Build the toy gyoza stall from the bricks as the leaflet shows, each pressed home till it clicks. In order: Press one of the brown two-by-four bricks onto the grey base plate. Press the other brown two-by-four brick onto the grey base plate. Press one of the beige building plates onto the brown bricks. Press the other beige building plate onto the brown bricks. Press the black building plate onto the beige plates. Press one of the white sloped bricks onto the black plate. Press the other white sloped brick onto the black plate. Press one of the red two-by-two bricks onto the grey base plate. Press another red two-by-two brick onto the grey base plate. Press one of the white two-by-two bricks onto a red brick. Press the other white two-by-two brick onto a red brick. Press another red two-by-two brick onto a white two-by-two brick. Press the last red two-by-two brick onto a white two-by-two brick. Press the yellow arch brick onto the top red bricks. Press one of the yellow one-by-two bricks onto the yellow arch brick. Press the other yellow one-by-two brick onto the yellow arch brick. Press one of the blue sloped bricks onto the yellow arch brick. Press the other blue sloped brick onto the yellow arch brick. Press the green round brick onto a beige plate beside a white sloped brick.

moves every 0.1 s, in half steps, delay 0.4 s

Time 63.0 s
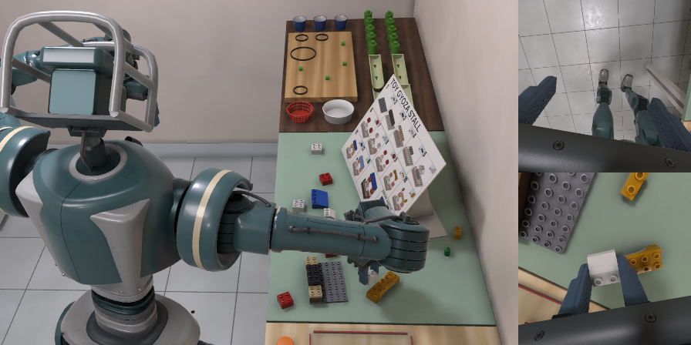C540 R545804498501600500579499562031e550706436 L408731573500600500592500461110e334686558

R422494522500538500500
R443494518500522500500
R470498509500510500500
R491500503
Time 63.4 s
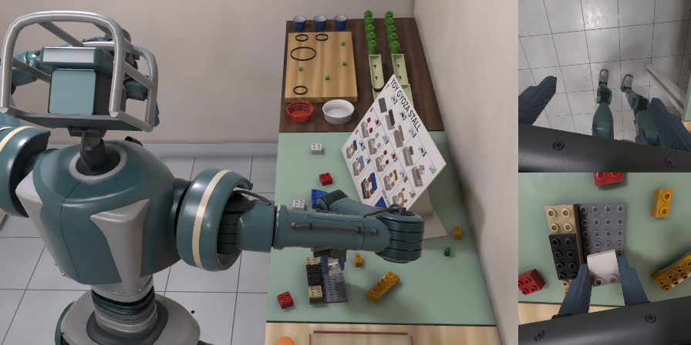C540 R523803504500600500598500518031e550709443 L408731573500600500592500461110e334686558

hold
hold
hold
hold
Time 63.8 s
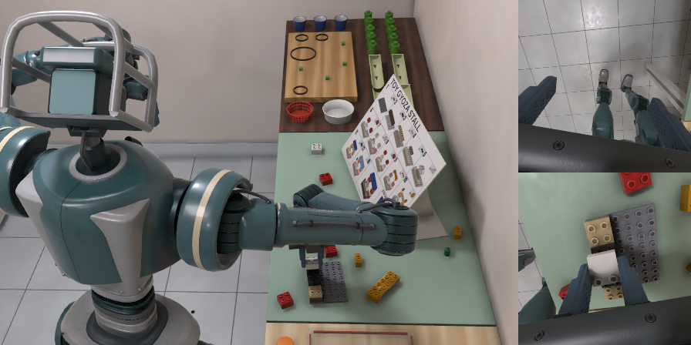C540 R513802508501600500600499503031e549713451 L408731573500600500592500461110e334686558

R503500500
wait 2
R500500500
hold
R500502500
R500510500500500503500
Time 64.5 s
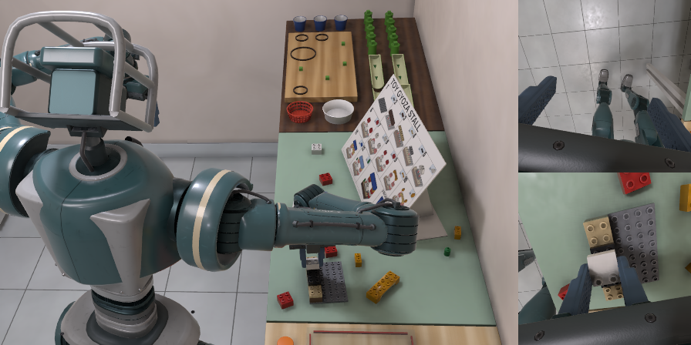C540 R513802508501600500600499503031e549713451 L408731573500600500592500461110e334686558

R501516499
R503514500
R500510500
R500508500
R500508500
hold
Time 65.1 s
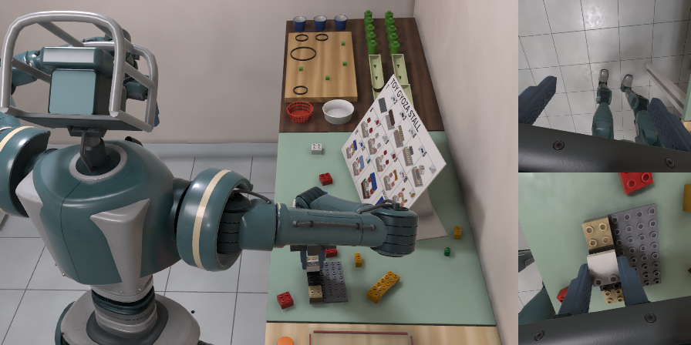C540 R514804508499600500600501503031e549713451 L408731573500600500592500461110e334686558

hold
R500506500
R500512500
R500522500
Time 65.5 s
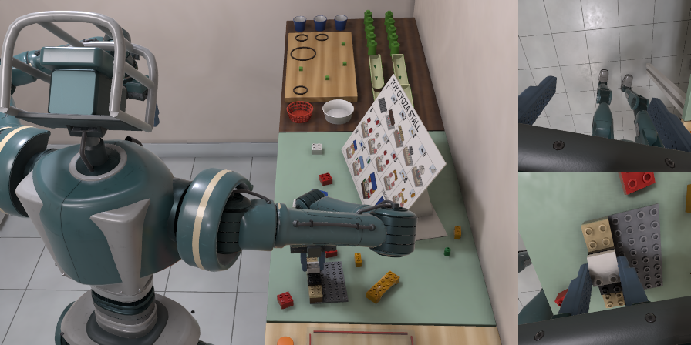C540 R514805508499600500600501503031e548714451 L408731573500600500592500461110e334686558

R500526500
R500526500
R500524500
R499516499e500500506
R499506499
R500502500
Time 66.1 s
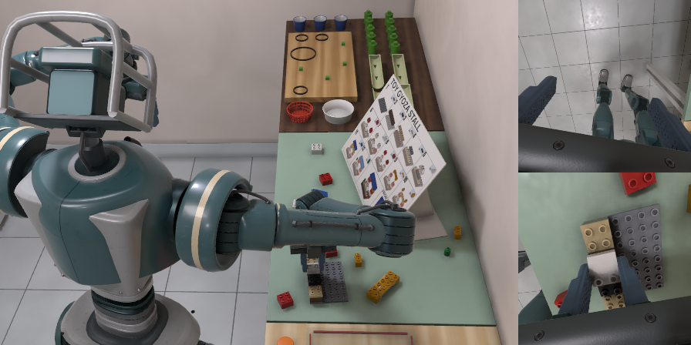C540 R514806508499600500600501503031e548715452 L407731573500600500592500461110e334686558

R500500500
R500498500
hold
hold
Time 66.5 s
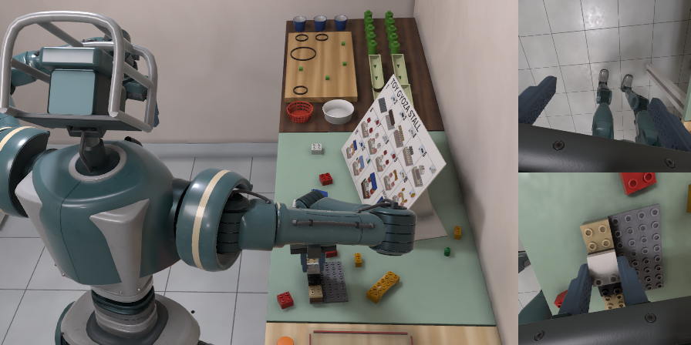C540 R514806508499600500600501503031e548714452 L407731573500600500592500461110e334686558

hold
R500500500500502500511
hold
R500500500500500500500
hold
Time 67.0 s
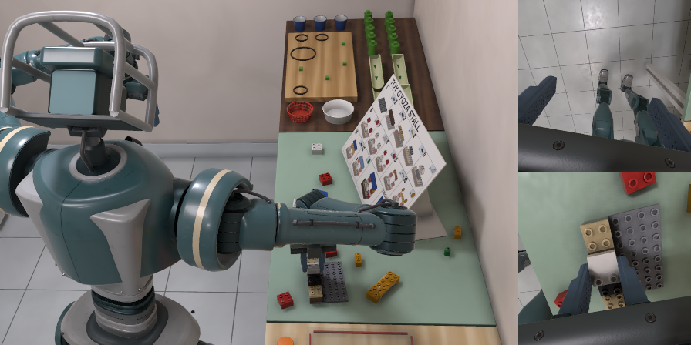C540 R514806508499600500600501503031e548714452 L408731573500600500592500461110e334686558

R500496500
R499466501500494500500
R500434506500486500500
R506420527500468500500
R513424551499448501500
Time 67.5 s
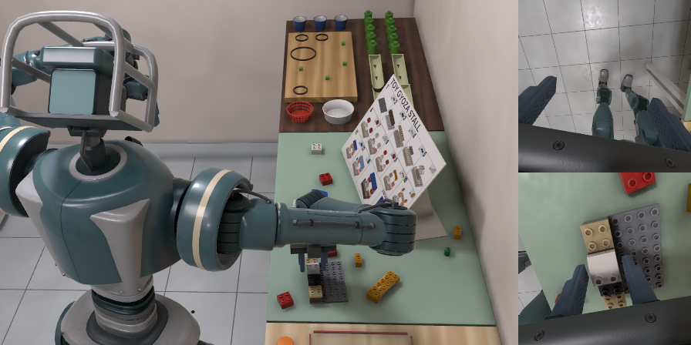C540 R514806508499600500600501503042e548714452 L408731573500600500592500461110e334686558

R519456573499438501500
R520492583500436500500
R522514581500436500500e485502569
R521522577500436500500
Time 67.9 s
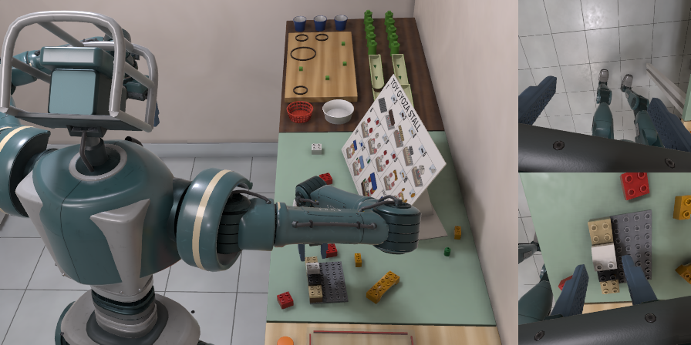C540 R514794510499600500599500516042e549709450 L408731573500600500592500461110e334686558

R519526575500436500500
R519530575500436500500
R522530578500436500500
R522530581503436500500
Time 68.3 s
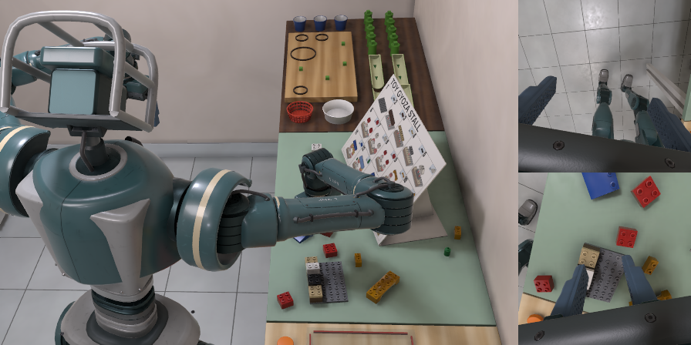C540 R519790527499600499580501560042e548708463 L408731573500600500592500461110e334686558

R522530584503440500500
R522530581501448499500
R519526567500464500500
R514520547500480500500
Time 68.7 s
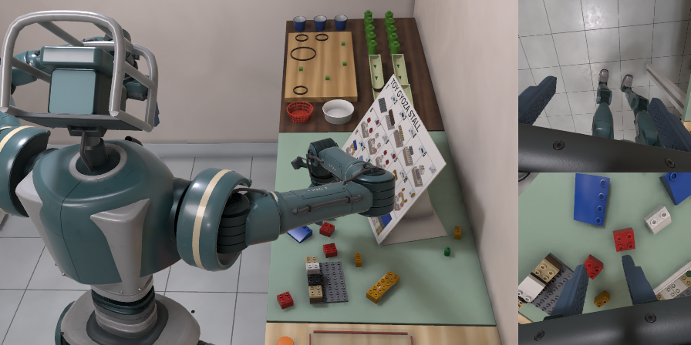C540 R524796544500600499543501590042e542712478 L408731573500600500592500461110e334686558

R508510526
R504502507501498499500
hold
R501500499
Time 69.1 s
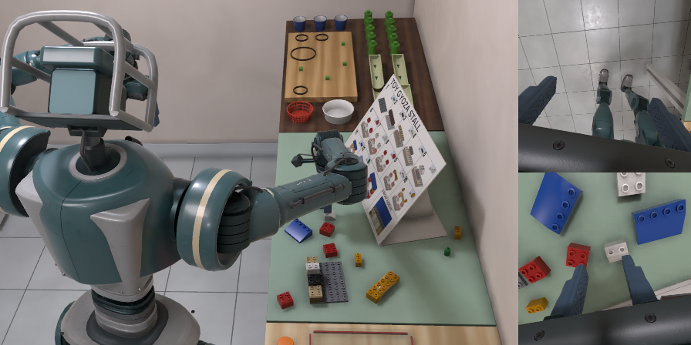C540 R528802562500600499507501600042e530718492 L408731573500600500592500461110e334686558

hold
hold
R499524499
R499546496
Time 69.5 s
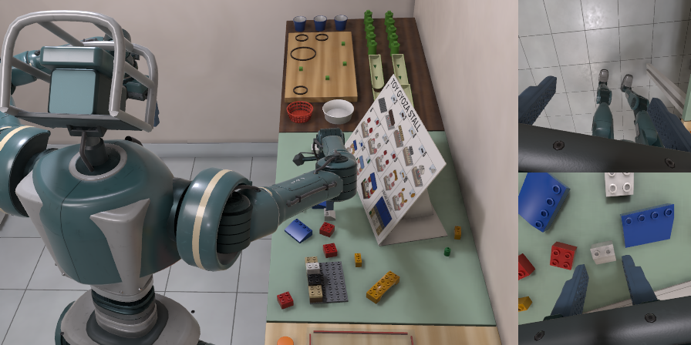C540 R529803565500600500503500600042e527719496 L408731573500600500592500461110e334686558

R500552497
R501544499
R500530500
R500516500
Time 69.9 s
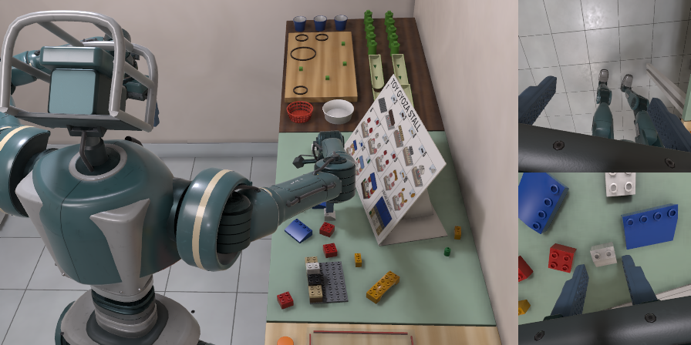C540 R529807564500600500503500600042e526720496 L408731573500600500592500461110e334686558

R500508500
hold
hold
hold
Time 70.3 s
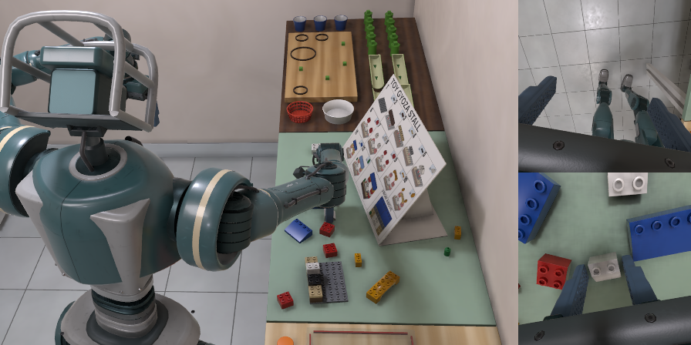C540 R529815564500600500503500600042e521726498 L408731573500600500592500461110e334686558

R500500500500500500460
R500500500500500500460
R500500500501500501461
hold
hold
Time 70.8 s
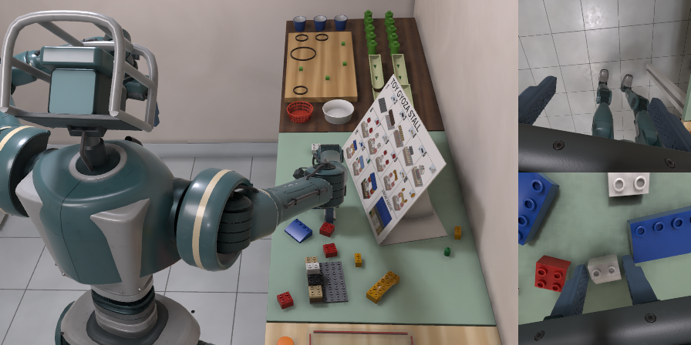C540 R529816564500600500503500600042e521726498 L408731573500600500592500461110e334686558

R500500500
R500482497499504499500
R497450491499508499500
R494434473500520500500
R487438443500538500500
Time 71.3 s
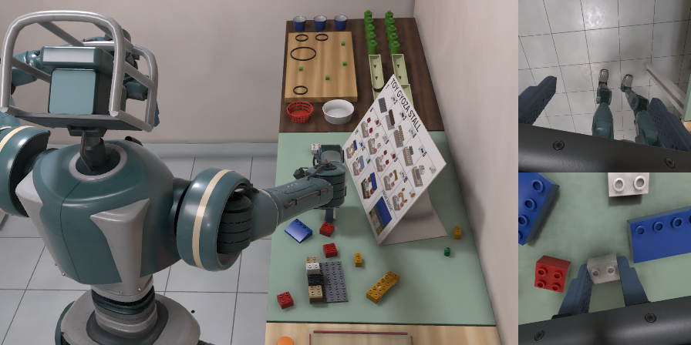C540 R529816564500600501503499600031e521726498 L408731573500600500592500461110e334686558

R482450423500550500500
R480466415500558500500
R480478412499564501500
R480484415499564501500
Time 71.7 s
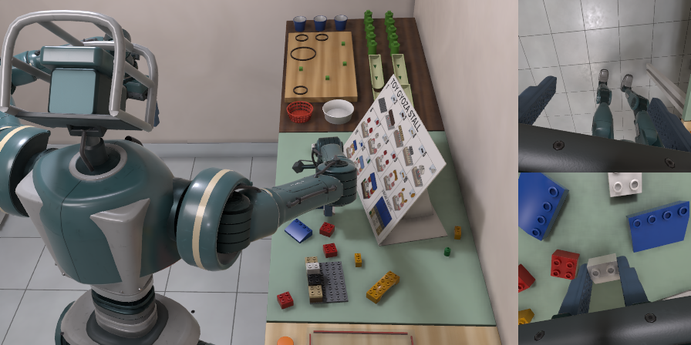C540 R528807561501600500511500599031e529720493 L408731573500600500592500461110e334686558

R481486419500564500500e528484440
R481488419500566500500e524486438
R480488417500566500500e521486435
R480490412500564500500
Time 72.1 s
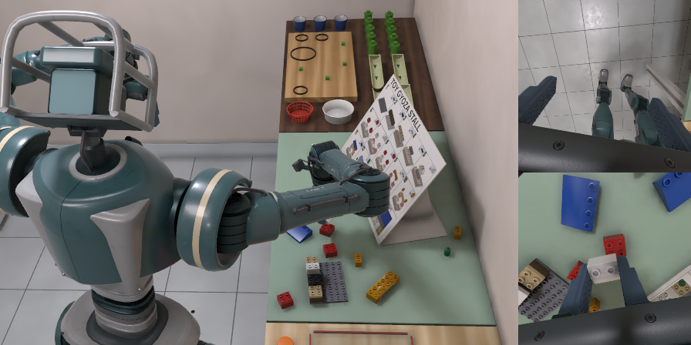C540 R524799543500600501551499586031e542713476 L408731573500600500592500461110e334686558

R478490410500562500500
R477496409499558501500
R481506416499548501500
R487520440500532500500
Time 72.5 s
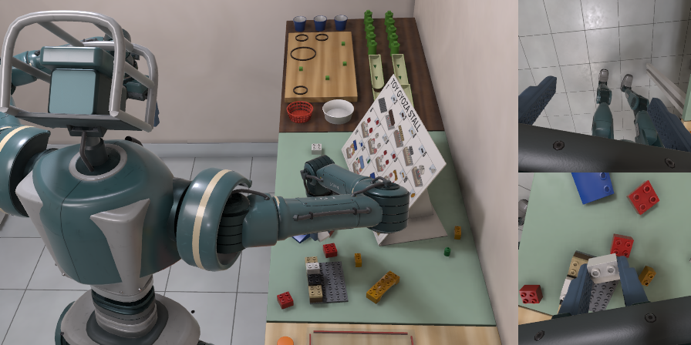C540 R519796525500600501586499551031e548710462 L408731573500600500592500461110e334686558

R492526469499516499500
R496516487
R500504497500502500500
R500500500
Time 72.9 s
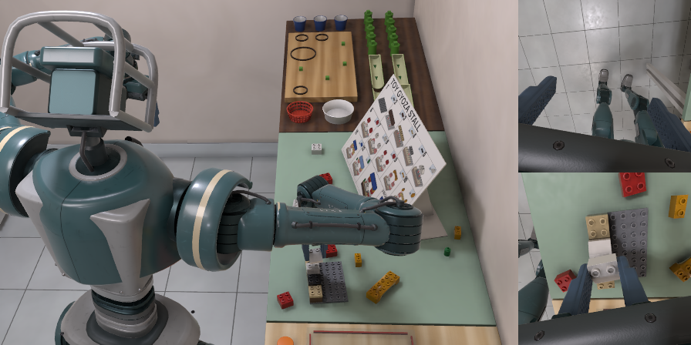C540 R515795505500600500599500511031e550709446 L408731573500600500592500461110e334686558

hold
R500502500
R503510497500500503500
R503518497501500504500
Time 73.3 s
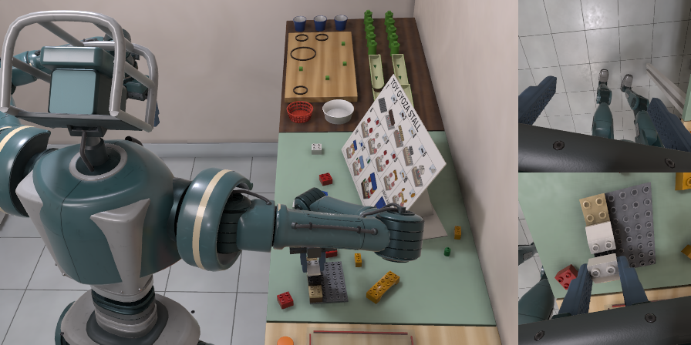C540 R513798501500600500600500504031e550709444 L408731573500600500592500461110e334686558

R501524499
R501526501
R500518503
R500512503
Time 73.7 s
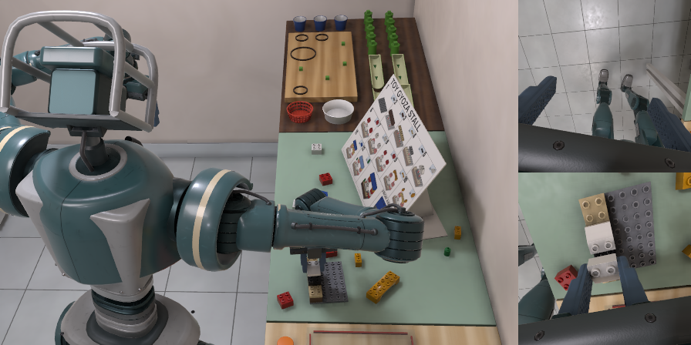C540 R514799501499600500600501503031e550710444 L408731573500600500592500461110e334686558

R499510501
R500508500
hold
hold
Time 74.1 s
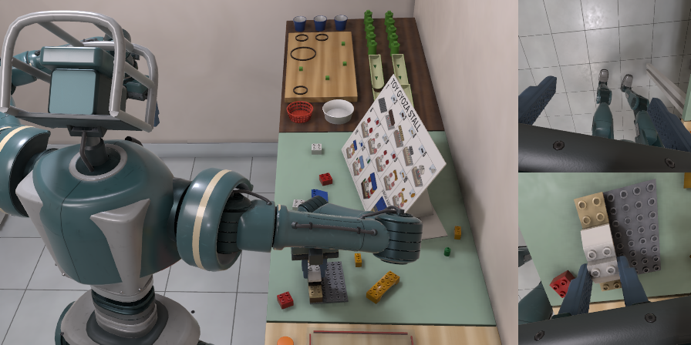C540 R514804501498600501600502503031e549712445 L408731573500600500592500461110e334686558

R500506500
R500512500
R500522500
R500528500
hold
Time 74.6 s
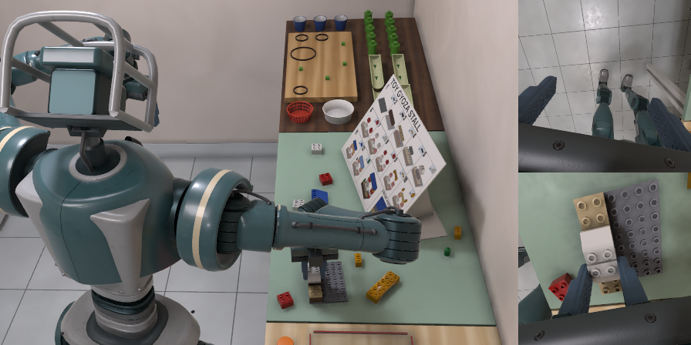C540 R514805501498600501600502503031e549712445 L408731573500600500592500461110e334686558

hold
R500514500
R500506500
R500502500
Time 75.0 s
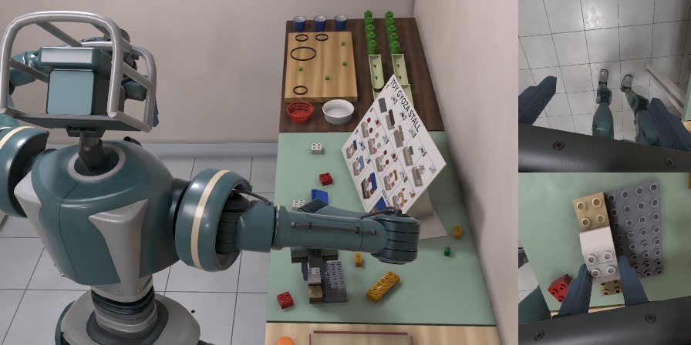C540 R514806501499600501600501503031e549713446 L407731573500600500592500461110e334686558

R500498500
hold
hold
hold
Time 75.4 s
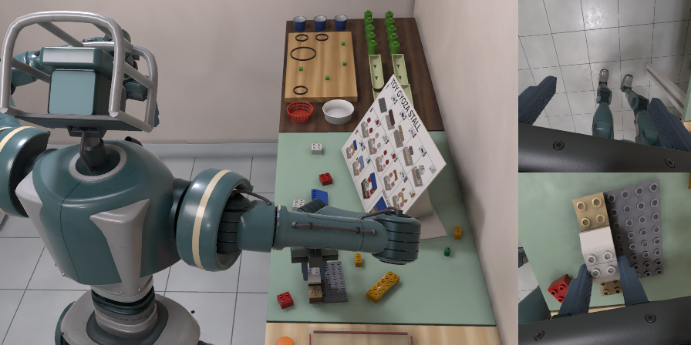C540 R514806501499600501600501503031e549713446 L407731573500600500592500461110e334686558

R500500500500500500517
hold
hold
hold
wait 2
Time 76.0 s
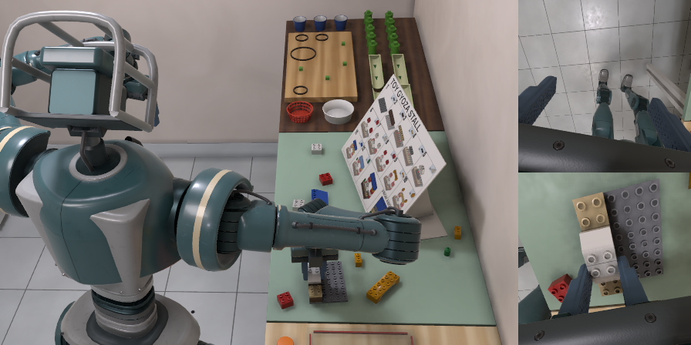C540 R514806501498600501600502503032e549713445 L408731573500600500592500461110e334686558

R501484501
R501456504e504478493
R511440526500496500500
R524440557499492499500
R536458584499488499500
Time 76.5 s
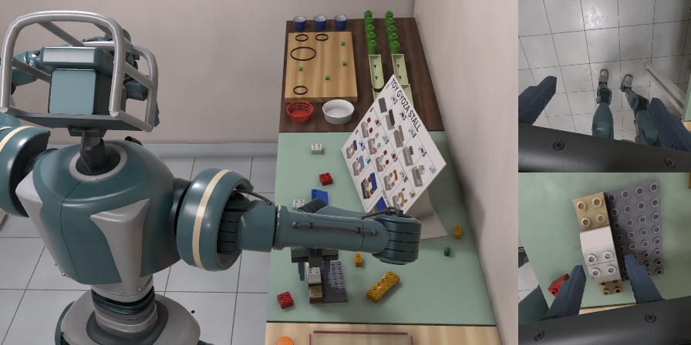C540 R514806501498600501600502503048e549713445 L408731573500600500592500461110e334686558

R541484599499486499500
R540510594500488500500
R533532579500490500500
R524544552501492499500
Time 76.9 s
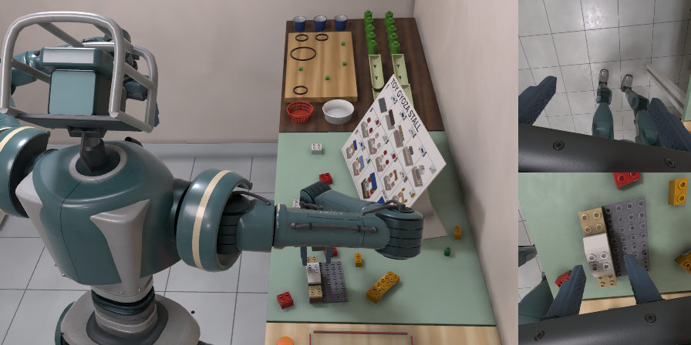C540 R517795507499600501600501506048e550708447 L407731573500600500592500461110e334686558

R512546524501494499500e488516531
R504536507
R500518500
hold
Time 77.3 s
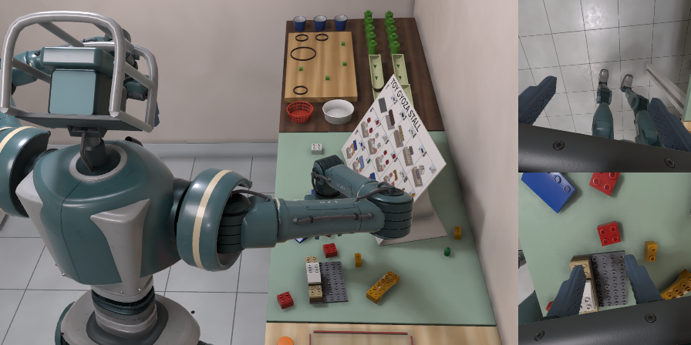C540 R525796527499600500599501516048e547711461 L408731573500600500592500461110e334686558

hold
hold
R500524497
R500548497499502499500
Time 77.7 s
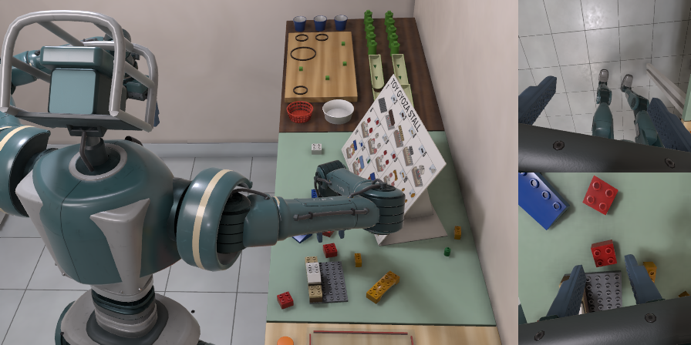C540 R527803531500600500598500518048e546714466 L408731573500600500592500461110e334686558

R499552499
R497544500
R500530500
R500516500
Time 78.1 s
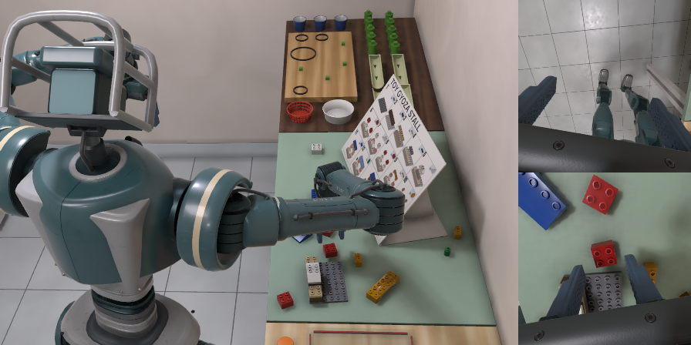C540 R527805530500600500598500518048e545715466 L408731573500600500592500461110e334686558

R500506500
hold
hold
R500500500500500500460
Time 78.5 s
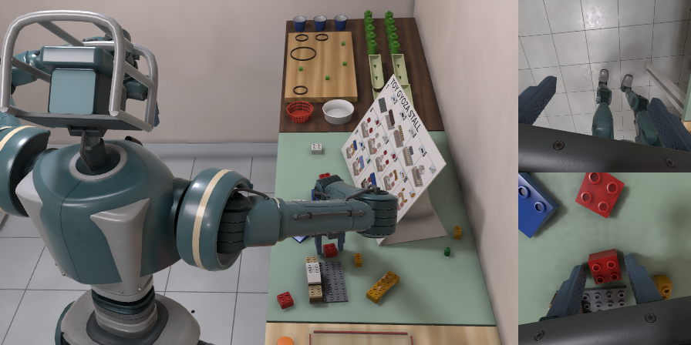C540 R526815530500600499598500517048e543720469 L408731573500600500592500461110e334686558

R500500500500500500460
R500500500500500500460
R500500500500500500466
hold
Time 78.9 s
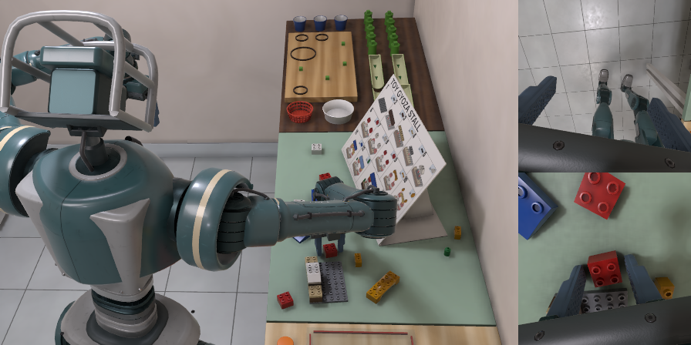C540 R526815530500600500598500517047e543720469 L408731573500600500592500461110e334686558

hold
R501496499
R503478494
R503460486500504500500
R505464465501514501500
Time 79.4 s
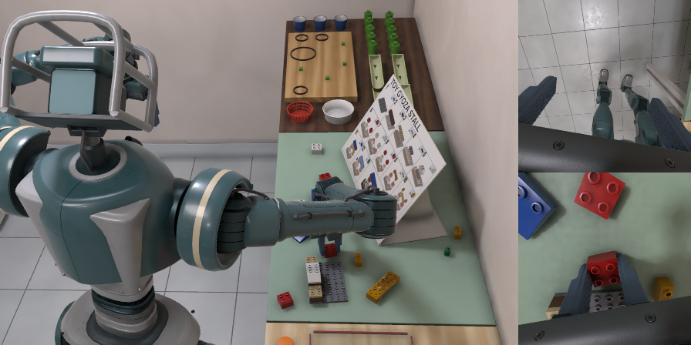C540 R526816530500600500598500517030e543720469 L408731573500600500592500461110e334686558

R511482445500522500500
R511498445500518500500
R507504458500510500500
R503504477
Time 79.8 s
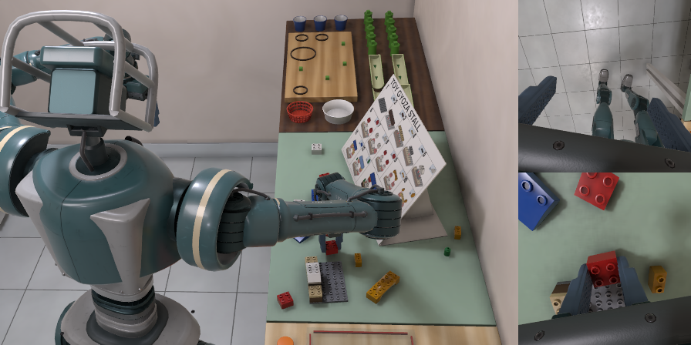C540 R527810528500600500599500515030e545718466 L408731573500600500592500461110e334686558

R500502494500502500500
R500500500
hold
R500502500
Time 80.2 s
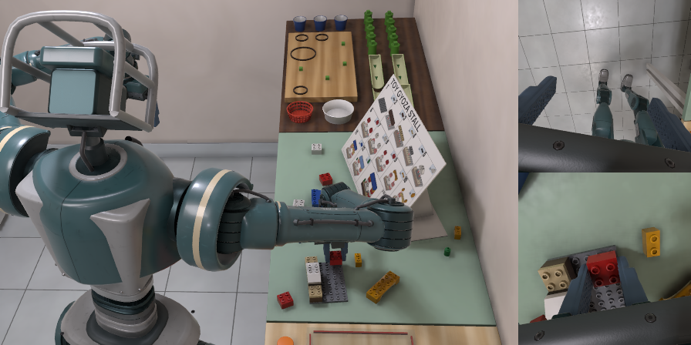C540 R529809517500600500600500503030e548715456 L408731573500600500592500461110e334686558

R501510501499500501500
R504518502
R503516500
R500510500
R500508500
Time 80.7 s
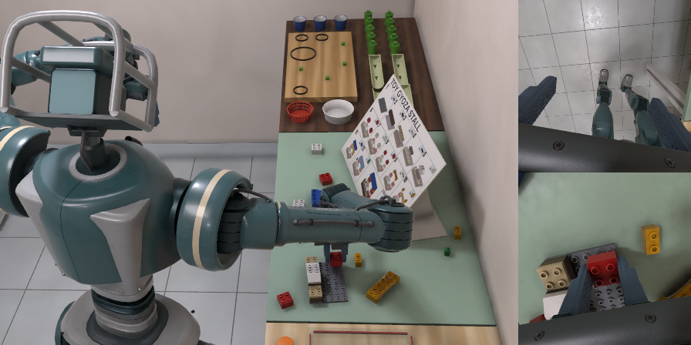C540 R529809517500600500600500503030e548715455 L408731573500600500592500461110e334686558

R500506500
hold
hold
R499502501
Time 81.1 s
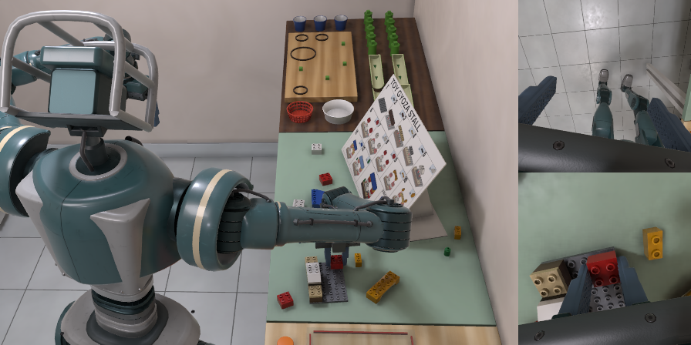C540 R529812517500600500600500503030e547716456 L408731573500600500592500461110e334686558

hold
R500508500
R500512500
R500520500
R500526500
hold
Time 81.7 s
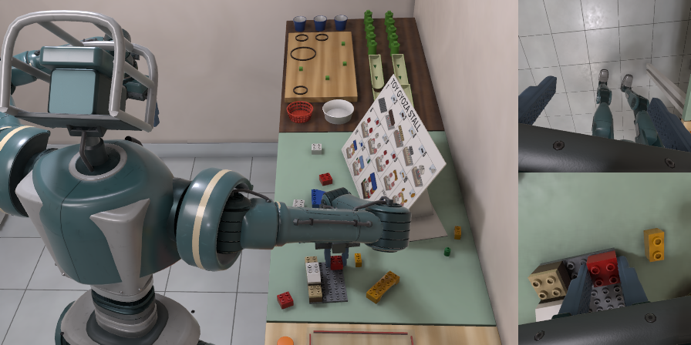C540 R529813517500600500600500503030e547717457 L408731573500600500592500461110e334686558

hold
R500514497
R500506497e501494501
R499502499
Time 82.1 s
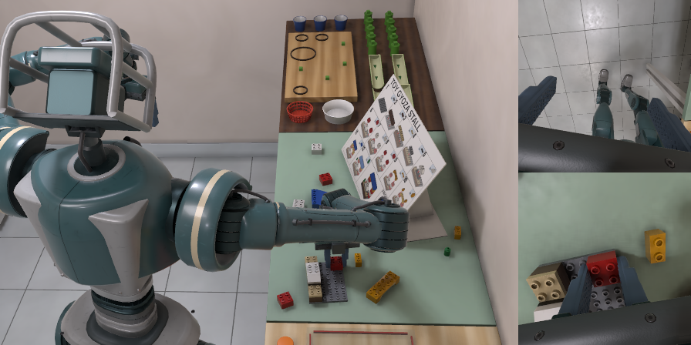C540 R529814517500600500600500503030e547717457 L407731573500600500592500461110e334686558

R500498500
hold
hold
hold
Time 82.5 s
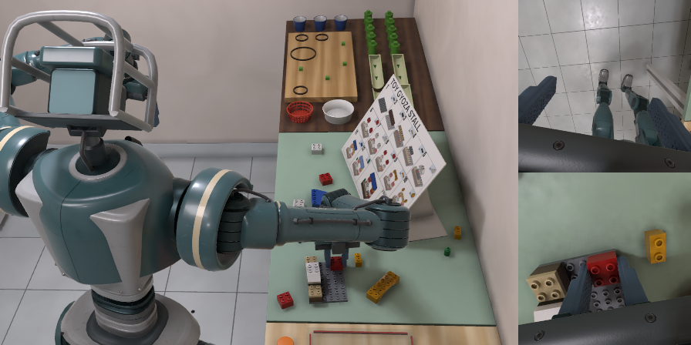C540 R529814517500600500600500503030e547717457 L408731573500600500592500461110e334686558

R500500500500500500517
hold
hold
hold
R499482499500498500500
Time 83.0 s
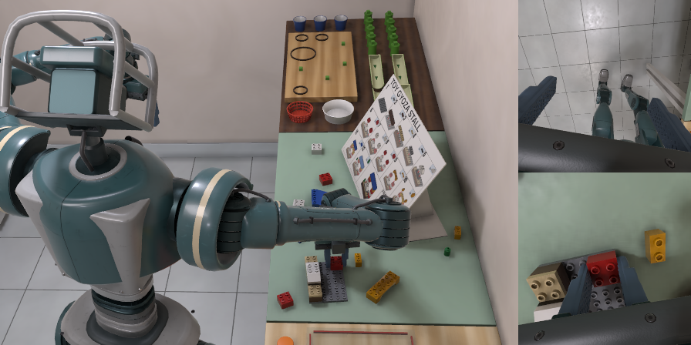C540 R529814517500600500600500503031e547716457 L408731573500600500592500461110e334686558

R499450499
R496418496500494500500
R486396488500488500500
R463408472500482500500
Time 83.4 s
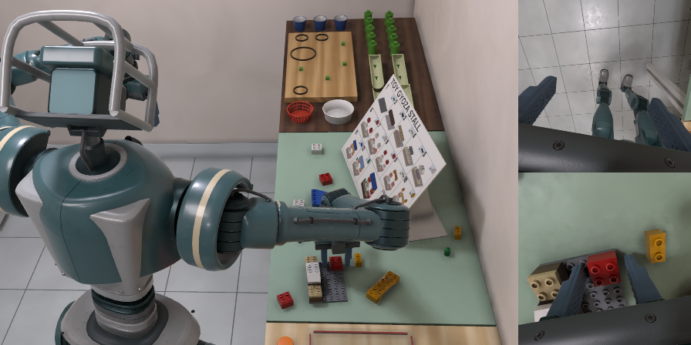C540 R529813517500600500600500503047e547716457 L408731573500600500592500461110e334686558

R432450449500478500500
R415494434499476499500
R410532428497476500500
R415548434499478501500e497520506
